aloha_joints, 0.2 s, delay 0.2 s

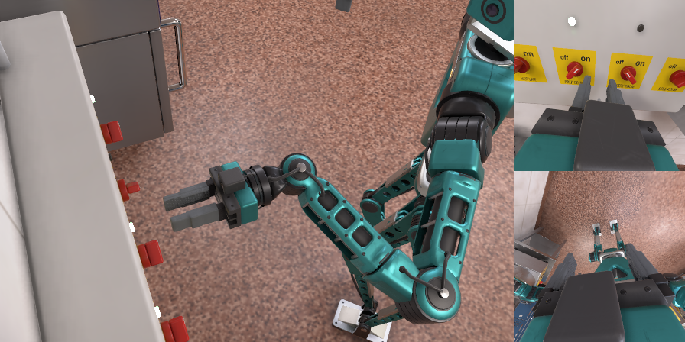R joints 153 -1 -113 68 -24 99 -120, 344 46 1312, 0 0 -100, 0 -100 0, 94. L joints -29 76 44 119 4 -66 63, 450 597 1220, 71 71 0, 70 -70 -10, 32. Torso joints 222. Camera 201 945 1922, 19 -55 -81, -92 -39 5
[-0.498, 1.318, 0.764, 2.073, 0.075, -1.151, 1.108, 0.34, 2.673, -0.023, -1.979, 1.182, -0.422, 1.725, -2.090, 1.00, 0.222]

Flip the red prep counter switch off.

[-0.658, 1.225, 0.980, 2.016, 0.118, -1.003, 0.418, 0.34, 2.673, -0.024, -1.979, 1.177, -0.423, 1.728, -2.092, 1.00, 0.221]
